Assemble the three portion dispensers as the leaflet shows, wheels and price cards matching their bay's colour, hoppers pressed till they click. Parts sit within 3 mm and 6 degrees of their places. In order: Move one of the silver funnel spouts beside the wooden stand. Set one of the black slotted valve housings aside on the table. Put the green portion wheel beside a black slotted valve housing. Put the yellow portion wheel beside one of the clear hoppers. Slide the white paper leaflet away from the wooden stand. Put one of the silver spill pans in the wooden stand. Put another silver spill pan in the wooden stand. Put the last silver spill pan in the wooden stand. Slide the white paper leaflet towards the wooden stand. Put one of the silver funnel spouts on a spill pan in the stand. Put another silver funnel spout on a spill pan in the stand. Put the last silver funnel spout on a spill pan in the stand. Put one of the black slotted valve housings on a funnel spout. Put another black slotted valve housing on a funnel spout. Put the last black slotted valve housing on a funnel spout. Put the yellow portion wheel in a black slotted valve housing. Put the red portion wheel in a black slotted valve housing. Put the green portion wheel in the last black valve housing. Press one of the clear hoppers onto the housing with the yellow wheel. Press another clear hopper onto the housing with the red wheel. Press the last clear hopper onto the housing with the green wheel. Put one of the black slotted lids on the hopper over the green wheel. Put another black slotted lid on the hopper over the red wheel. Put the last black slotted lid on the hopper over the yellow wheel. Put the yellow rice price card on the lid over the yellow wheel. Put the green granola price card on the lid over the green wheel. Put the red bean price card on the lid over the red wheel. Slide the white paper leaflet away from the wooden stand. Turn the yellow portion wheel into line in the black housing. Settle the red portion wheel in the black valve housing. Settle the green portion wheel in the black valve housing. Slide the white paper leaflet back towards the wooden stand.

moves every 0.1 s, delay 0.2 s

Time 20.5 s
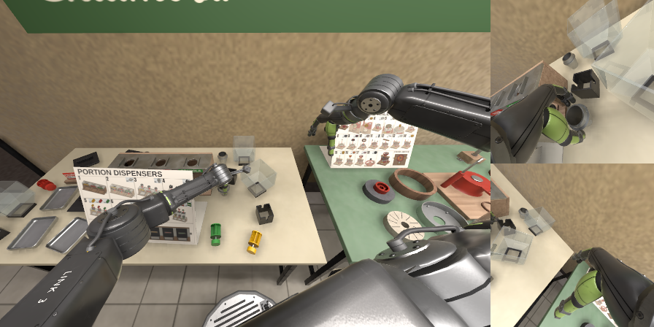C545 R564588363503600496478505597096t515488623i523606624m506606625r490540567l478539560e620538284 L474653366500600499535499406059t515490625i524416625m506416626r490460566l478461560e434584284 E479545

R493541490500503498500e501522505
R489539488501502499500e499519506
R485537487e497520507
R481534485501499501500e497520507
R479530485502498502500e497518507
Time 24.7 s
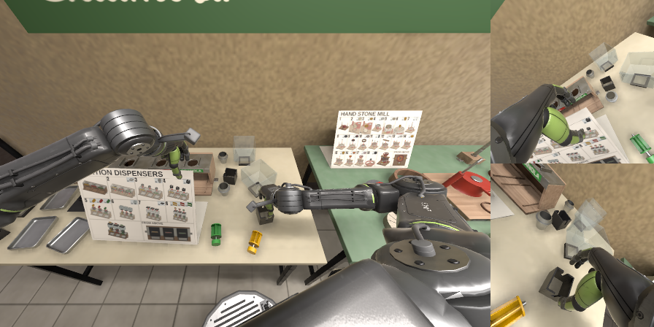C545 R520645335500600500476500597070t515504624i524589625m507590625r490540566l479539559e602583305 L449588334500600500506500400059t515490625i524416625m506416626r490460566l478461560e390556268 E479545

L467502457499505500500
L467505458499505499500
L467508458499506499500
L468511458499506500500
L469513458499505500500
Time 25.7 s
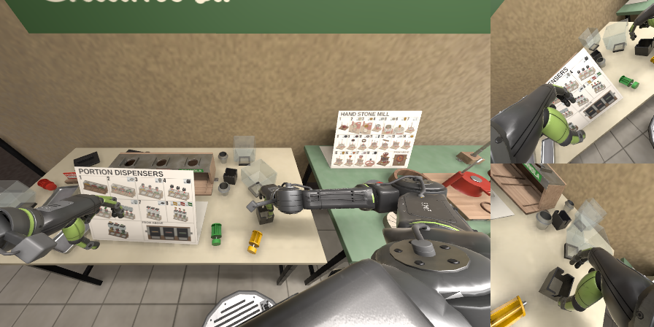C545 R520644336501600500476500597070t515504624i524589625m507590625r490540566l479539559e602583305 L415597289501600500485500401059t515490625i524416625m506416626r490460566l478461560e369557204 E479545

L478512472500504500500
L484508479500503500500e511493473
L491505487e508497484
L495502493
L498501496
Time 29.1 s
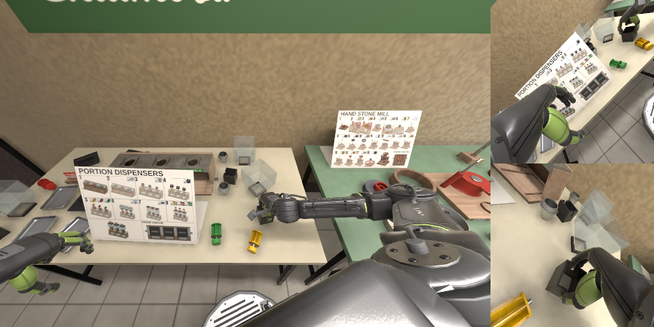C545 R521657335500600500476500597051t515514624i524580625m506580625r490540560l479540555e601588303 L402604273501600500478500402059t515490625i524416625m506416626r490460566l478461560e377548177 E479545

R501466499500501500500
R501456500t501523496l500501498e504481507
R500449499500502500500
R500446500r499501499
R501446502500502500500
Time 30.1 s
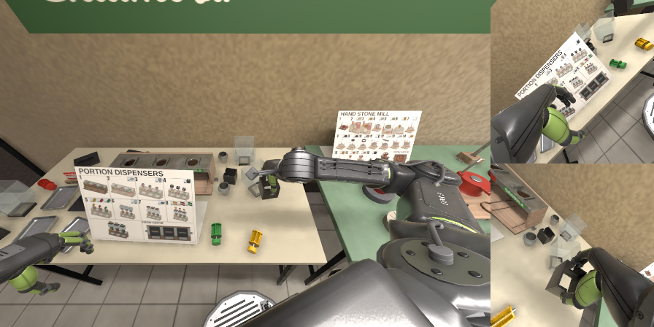C545 R521612341500600500483500598051t515514624i524580625m506580625r490543556l478542551e602574310 L402605273501600500478500402059t515490625i524416625m506416626r490460566l478461560e377548177 E479545

R504491552500502500500e490495510
R504497553500502500500e488499510
R503500553501503500500e485502511
R503500554501503500500
R503501554501502500500
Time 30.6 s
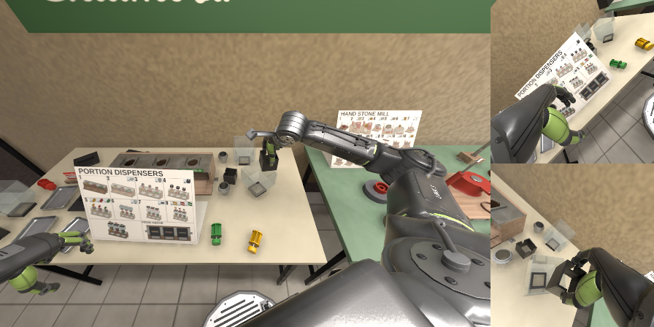C545 R522606368500600499487501599051t515514624i524580625m506580625r490543556l478542550e597570315 L402605273501600500478500402059t515490625i524416625m506416626r490460566l478461560e377548177 E479545

R503501554501502500500 L500499499500501500500
R504500554501502500500
R507502550502503500500
R518510534502503500500 L501499499
R527521517502503500500
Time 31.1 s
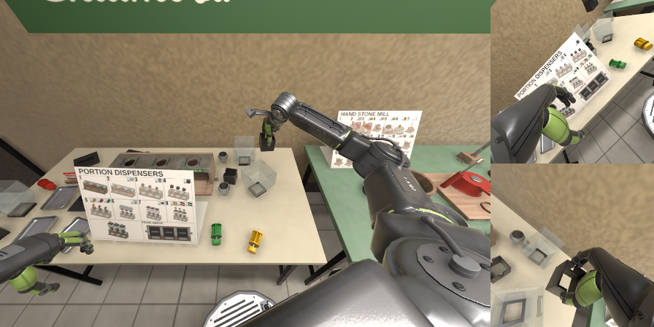C545 R523607398500600498491502600051t515514624i524580625m506580625r490543556l478542550e584571323 L402605273501600500477500403059t515490625i524416625m506416626r490460566l478461560e378548176 E479545

R521537505501503500500e508511493
R509549500501502500500e501516495
R501554499501502500500e495520496
R499554500501502500500e492521496
R499552500500502500500e489520497
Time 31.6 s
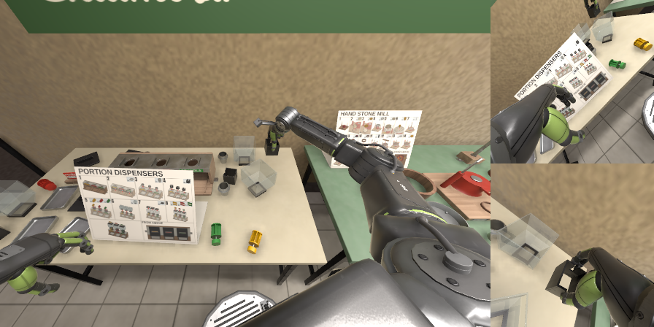C545 R531628405500600500497501600051t515514624i524580625m506580625r490543556l478542550e582578322 L402604273501600500477500403059t515490625i524416625m506416626r490460566l478461560e377548177 E479545

R500547499
R501538498
R501528499
R501516499501501500500
R501509499
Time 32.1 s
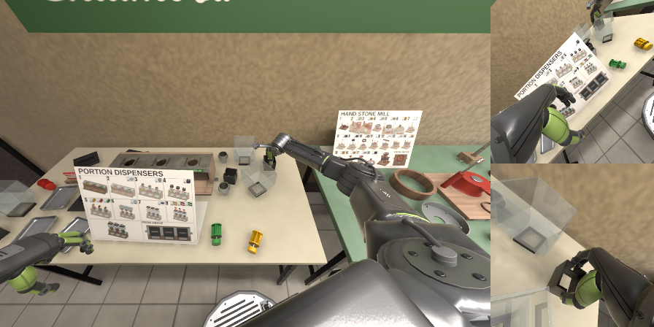C545 R531651405500600499498501600051t515514624i524580625m506580625r490543556l478542550e577586320 L403604273501600500477500403059t515490625i524416625m506416626r490460566l478461560e378548176 E479545

R500503499
hold
hold
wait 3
R501498500
hold
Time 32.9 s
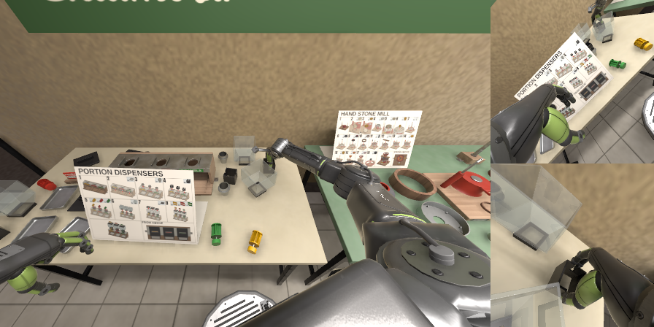C545 R531655405500600500499500600051t515514624i524580625m506580625r490543556l478542550e576588320 L403604273501600500477500403059t515490625i524416625m506416626r490460566l478461560e378548176 E479545

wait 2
R500500499
R500502499
R500504499
R501505499
R501505499
R501504499
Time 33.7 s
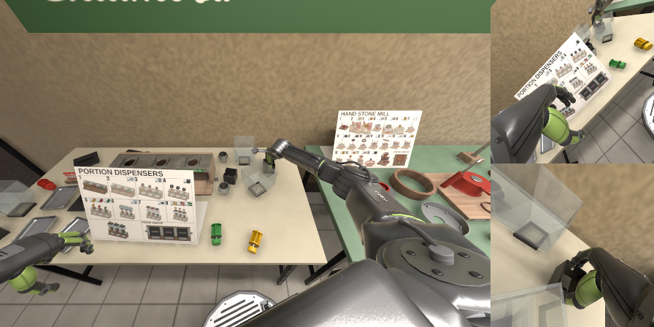C545 R531656405500600500499500600051t515514624i524580625m506580625r490543556l478542550e575589320 L403604273501600500477500403059t515490625i524416625m506416626r490460566l478461560e378548176 E479545

R501503499
R501499499
hold
hold
hold
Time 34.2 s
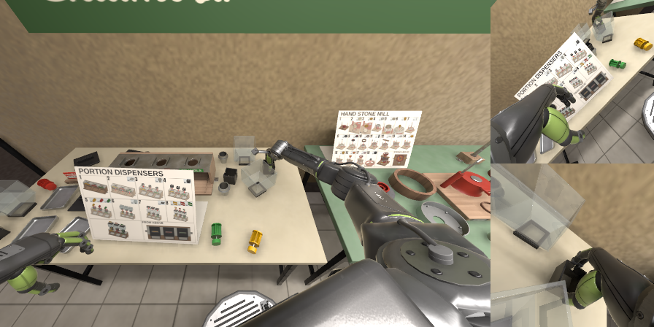C545 R531657405500600500499500600051t515514624i524580625m506580625r490543556l478542550e574589320 L403605273501600500477500403059t515490625i524416625m506416626r490460566l478461560e378548177 E479545

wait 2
Rt501519497i499491499m500491498
Rt500507500i500497500m500497500
Rt500499500i500501500m500501500
Rt500497500i500503500m500503500
Rt500496500i500505500m500505500
Rt500491500i500510500m500509500r500499502l500499501
Ri500507500m500506500r500498506l501498505
Rt500495500i500503500r500498504l501497505
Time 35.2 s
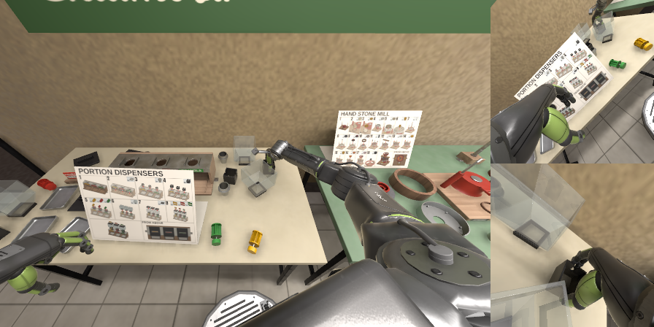C545 R531657405500600500499500600058t515511625i524583625m506584625r490543556l478542550e575589320 L403604273501600500477500403059t515490625i524416625m506416626r490460566l478461560e378548176 E479545

Rt500499500r500498507l501498505
Rl500500503
Rr500499504l500500503
Rr500500502
Rl500500502
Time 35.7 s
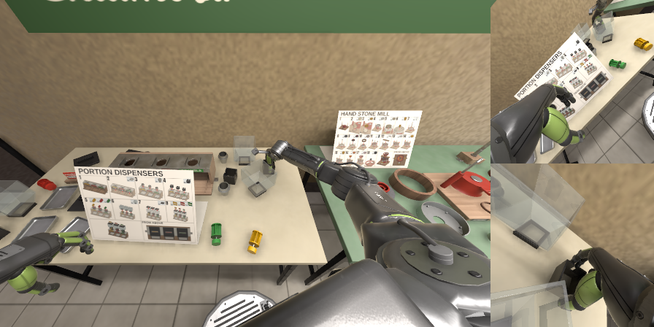C545 R531657405500600500499500600071t515504625i524589625m506589626r490540564l479539557e575589320 L403604273501600500477500403059t515490625i524416625m506416626r490460566l478461560e378548176 E479545

R501498499
R501490499
R500480499
R500467500500499500500
R500457499
R501449499500499500500
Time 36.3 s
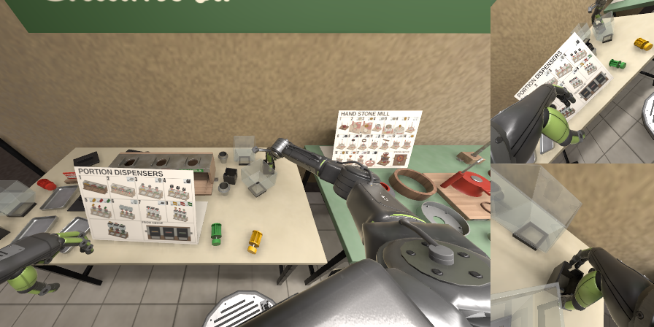C545 R531653405500600500499500600071t515504625i524589625m506589626r490540566l478539559e576588320 L403604273501600500477500403059t515490625i524416625m506416626r490460566l478461560e378548176 E479545

R500447498499498500500
R495448491498496500500e509480504
R489452483498496500500e509481503
R481466471499496500500e508487501
R474481461499496500500e505496499
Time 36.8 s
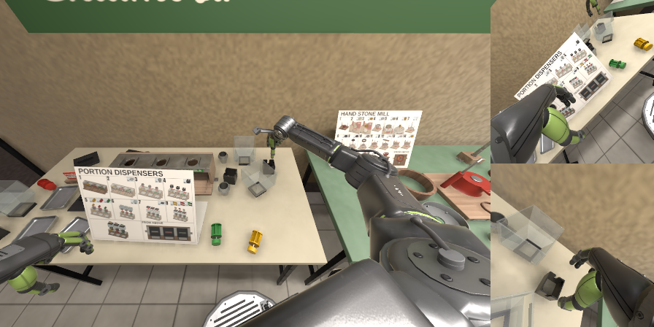C545 R530627404501600499495501600071t515504625i524589625m506589626r490540566l478539559e582578322 L402604273501600500477500403059t515490625i524416625m506416626r490460566l478461560e378548176 E479545

R470490456498497500500
R468493454498497500500
R468496455499497500500
R468499454498496500500
R469502454498496500500
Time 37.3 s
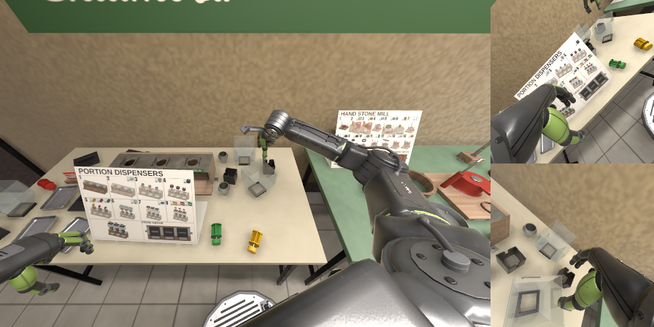C545 R516616384501600497489503599071t515504625i524589625m506590626r490540566l478539559e585576321 L402604273501600500477500403059t515490625i524416625m506416626r490460566l478461560e377548177 E479545

R469505455498497500500
R470509456498497500500e482509504
R469513456498496500500
R470516457499496500500
R471519458499497500500
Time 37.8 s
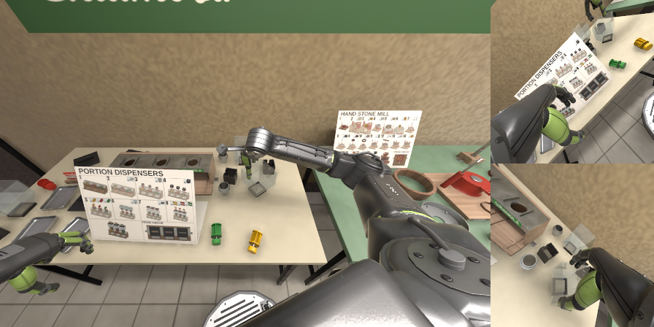C545 R499618359501600495483505598071t515504625i524589625m506590626r490540566l478539559e578581323 L402605273501600500477500403059t515490625i524416625m506416626r490460566l478461560e378548177 E479545

R473522459499497500500
R474524460498497500500
R474525460498497500500e472518496
R473525461499497500500
R475525462499497500500
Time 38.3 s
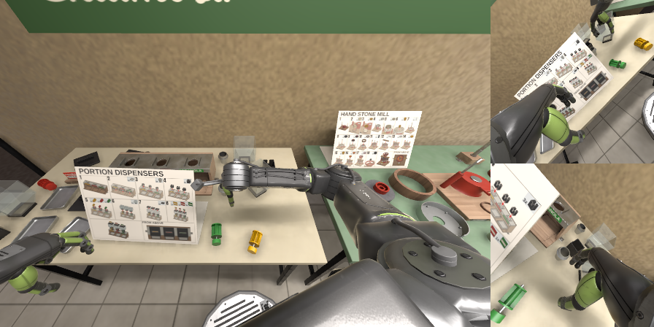C545 R483630336502600493477507597071t515504625i524589625m506590626r490540566l478539559e565592322 L403605273501600500477500403059t515490625i524416625m506416626r490460566l478461560e378548177 E479545

R477524465499497500500
R485523476
R493522487500499500500
R498516495
R500510499
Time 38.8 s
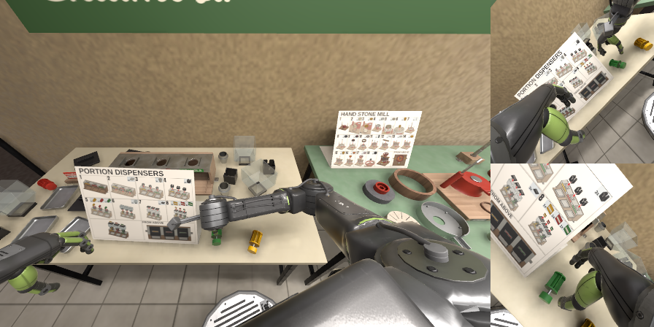C545 R471643317503600492472509596071t515504625i524589625m506590626r490540566l478539559e551601317 L403605273501600500477500403059t515490625i524416625m506416626r490460566l478461560e378548177 E479545

R501504499
R501501499
hold
hold
hold
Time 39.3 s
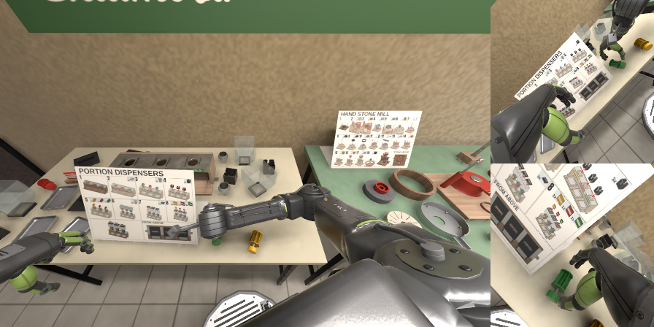C545 R470649316503600492471509595071t515504625i524589625m506590626r490540566l478539559e551604315 L403605273501600500477500403059t515490625i524416625m506416626r490460566l478461560e378548177 E479545

hold
R502499500
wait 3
Rt500499500i499502500m500496499
Rt500494500i497507500m499481492
Rt500489500i494513500m499460472
Rt500486499i493513499m500461456
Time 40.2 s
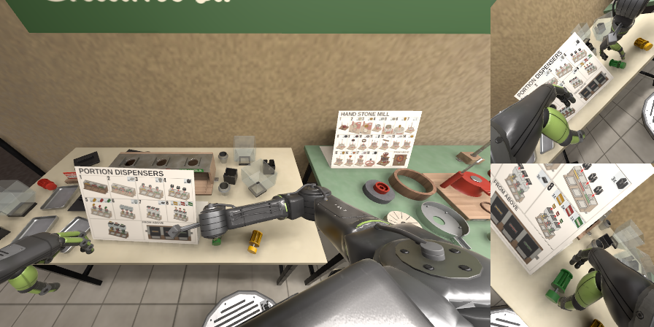C545 R470649316503600492471509595070t515502625i523592625m506583623r490540566l478539559e551604315 L403605273501600500477500403059t515490625i524416625m506416626r490460566l478461560e378548177 E479545

Rt500490498i494508498m502476463
hold
Rm500498493
Rm500500495
R501500500t500503501i500497501
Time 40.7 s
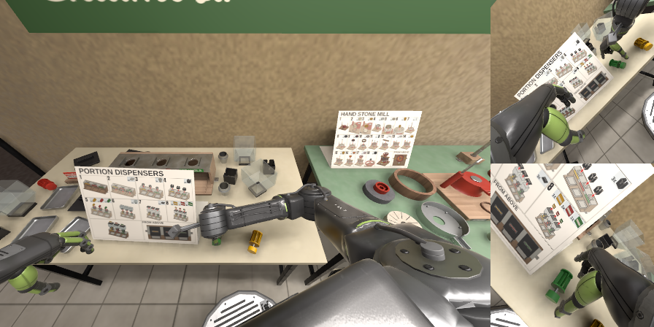C545 R470649316503600492471509595071t515488623i515606624m506543579r490540566l478539559e551604315 L403605273501600500477500403059t515490625i524416625m506416626r490460566l478461560e378548177 E479545

R502503500500502500500
R504507499500506500500e499502498
R504511498500509501500
R504514498500510501500
R504518499500507500500
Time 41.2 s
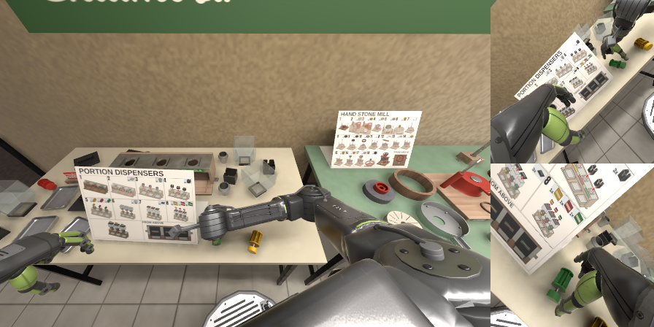C545 R471651316502600492477509597067t515491624i515603625m506544575r490540566l478539559e551604314 L403605273501600500477500403059t515490625i524416625m506416626r490460566l478461560e378548177 E479545

R503519499500504500500t500505501i500494501
R502516499t500506501i500493501
R501510500t500505500i500494500
R501504500t500503500i500496500
Rt500503500i500496500
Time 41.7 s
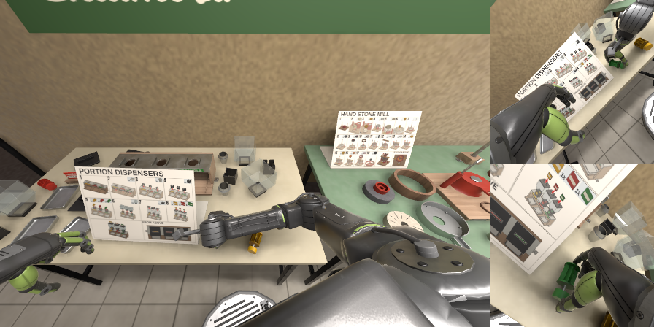C545 R472661316501600491486509599059t515496625i515596626m506544575r490540566l478539559e551609310 L403605273501600500477500403059t515490625i524416625m506416626r490460566l478461560e378548177 E479545

Rt500499500i500499500
Rt500504501i500495501m500500499
Rt500509501i500491501m500500497r500500497l501500498
Rt500513501i500488501
Rm500500497r500500497l501500497
Ri501488501m500500497r500500497
Rm500500497r500500497l500500498
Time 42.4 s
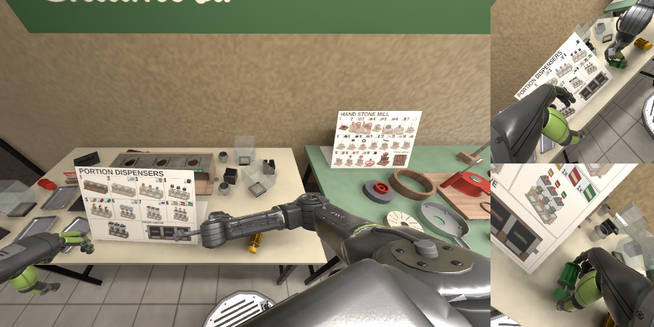C545 R472661316501600491486509599054t515499625i515593626m506544572r490540563l479539558e551609310 L403605273501600500477500403059t515490625i524416625m506416626r490460566l478461560e378548177 E479545

Rm500500497r500500497l500500498
R501498500m500500497r500500497l500500498
R501491499
R501482499m500500497r500501498l500501498
R500469500500501500500e495491510
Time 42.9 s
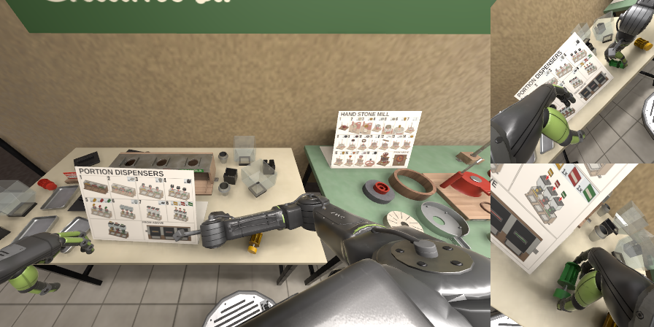C545 R472661316501600491486509599054t515499625i515593626m506544568r490540560l479540554e551609310 L403605273501600500477500403059t515490625i524416625m506416626r490460566l478461560e378548177 E479545

R501459501m500500497r500501498l500501498e493487513
R507454505500502500500e498485513
R514453512500503500500
R520456520t501510501m500501499r499501499l500501499
R525460525500502500500
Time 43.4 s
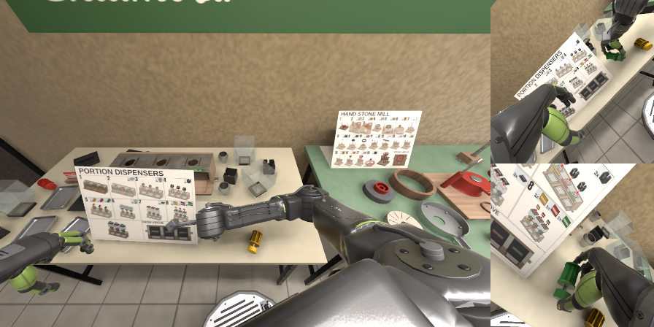C545 R474641317501600491489509599054t515499625i515593626m506544564r491541557l478541552e551602317 L403605273501600500477500403059t515490625i524416625m506416626r490460566l478461560e378548177 E479545

R528464528500503500500
R530468530500503500500r500502500e527473514
R532474531500503499500e533467514
R534479533500503500500e535473506
R535485535500503500500e536481499
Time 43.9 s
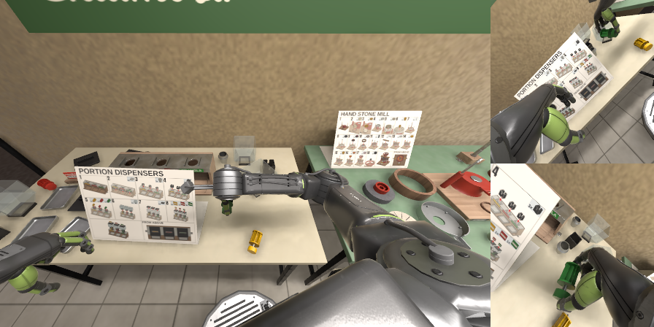C545 R486623331500600491493509599055t515499625i515593626m506545563r490542556l478542551e561592322 L403605273501600500477500403059t515490625i524416625m506416626r490460566l478461560e378548177 E479545

R537491537500503500500
R537494537500503500500
R537495537500502500500
R537495537501502500500
R537494537501503500500
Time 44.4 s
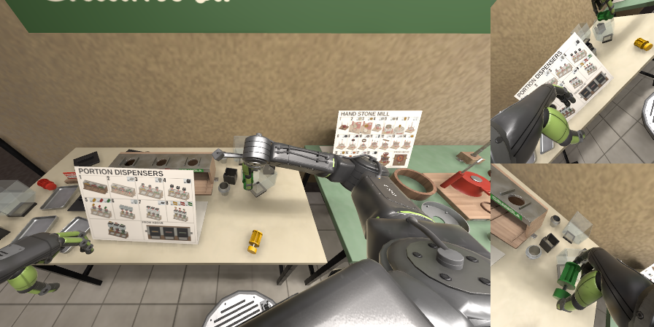C545 R504616351500600491499509600055t515499625i515593626m506545563r490543556l478542551e580581322 L403604273501600500477500403059t515490625i524416625m506416626r490460566l478461560e378548177 E479545

R537495537500503500500
R537495537500503500500
R538494537501503500500
R537495537501503500500
R537495537501503500500
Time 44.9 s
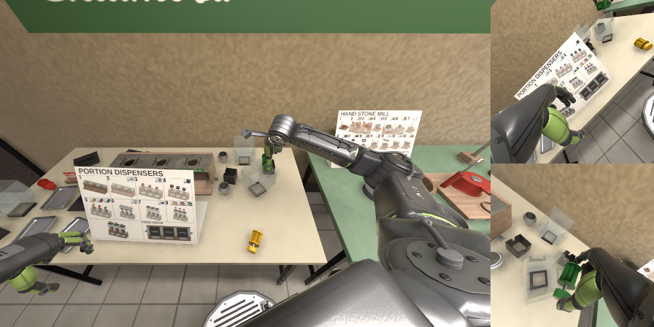C545 R526614374500600491504509599055t515499625i515593626m506545563r490543556l478542551e593575317 L402604273501600500477500403059t515490625i524416625m506416626r490460566l478461560e377548177 E479545

R536497536501503500500
R534507534501503500500
R530520531500503500500
R520535521500503500500
R511546510501504500500
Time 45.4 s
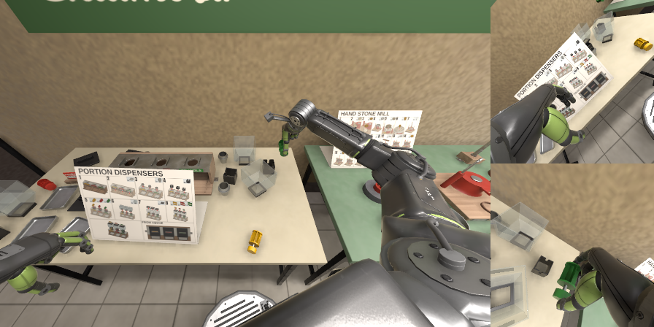C545 R545615394499600491510509599055t515499625i515593626m506545563r490543556l478542551e593574317 L402604273501600500477500403059t515490625i524416625m506416626r490460566l478461560e377548177 E479545

R504552503
R500552500501502500500
R499551498501502500500e491517498
R499547498501502499500
R500537499
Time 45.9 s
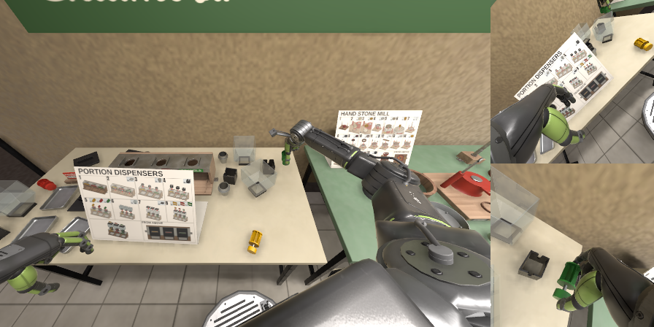C545 R549638399499600491514509599055t515499625i515593626m506545563r490543556l478542551e590582315 L402604273501600500477500403059t515490625i524416625m506416626r490460566l478461560e377548176 E479545

R500528499
R500517499
R500509499
R500503499
hold
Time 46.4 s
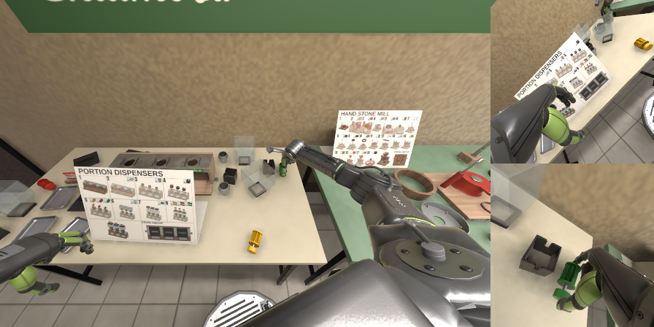C545 R549658399499600491516509598055t515499625i515593626m506545563r490543556l478542551e586588315 L402604273501600500477500403059t515490625i524416625m506416626r490460566l478461560e377548176 E479545

hold
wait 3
R500498498
hold
hold
hold
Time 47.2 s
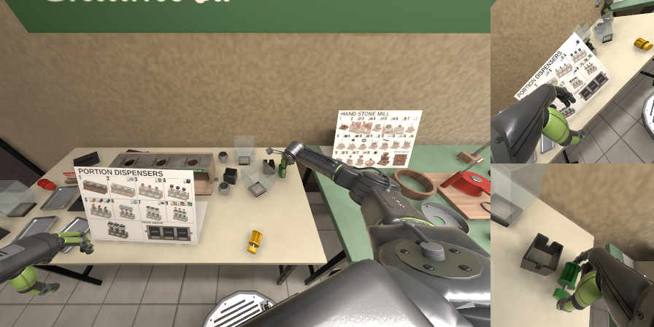C545 R549659398499600492516508598055t515499625i515593626m506545563r490543556l478542551e585589315 L402604273501600500477500403059t515490625i524416625m506416626r490460566l478461560e377548176 E479545

R500500500
R500502500
R500504499
R500505499
R500504499
R501504499
